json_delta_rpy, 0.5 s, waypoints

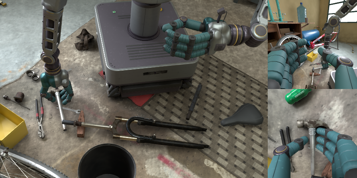R 255 -550 31, -1 -1 -100, -11 99 -1, 31, tips 0 -31 232, 37 28 234, 0 29 235, -37 28 235. L 539 -57 687, -14 -99 0, -99 14 0, 42, tips 0 37 232, 37 -34 234, 0 -33 234, -37 -34 234. Camera 1372 -420 1402, -62 18 -76, 20 98 7

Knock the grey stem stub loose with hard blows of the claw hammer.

{"right": {"position": {"x": 0.5, "y": -0.8, "z": -2.4}, "rotation": {"roll": -0.1, "pitch": 0.0, "yaw": 0.0}, "thumb": {"thumb_x": 0.0, "thumb_y": -0.1, "thumb_z": -0.1}, "index": {"index_x": 0.0, "index_y": 0.1, "index_z": 0.2}, "middle": {"middle_x": 0.0, "middle_y": 0.4, "middle_z": -0.3}, "ring": {"ring_x": 0.0, "ring_y": -0.2, "ring_z": -0.3}}, "left": {"position": {"x": 0.0, "y": 0.3, "z": 0.1}, "thumb": {"thumb_x": 0.0, "thumb_y": 0.0, "thumb_z": 0.2}, "index": {"index_x": 0.0, "index_y": 0.7, "index_z": 0.7}, "middle": {"middle_x": 0.0, "middle_y": 0.7, "middle_z": 0.7}, "ring": {"ring_x": 0.0, "ring_y": 0.0, "ring_z": -0.1}}}
